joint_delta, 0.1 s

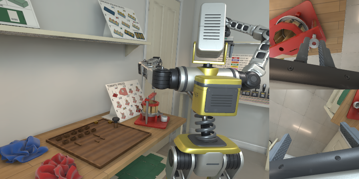R joints -22 143 53 82 -42 109 -144, 378 -244 517, 0 0 -100, 0 100 0, 110. L joints 94 13 -84 42 -93 97 59, 604 149 247, 0 0 -100, 50 -86 0, 21. Torso joints 461. Base. Camera -881 429 522, 98 -8 -20, -7 -100 4

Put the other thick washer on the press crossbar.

L497497499491498496494492
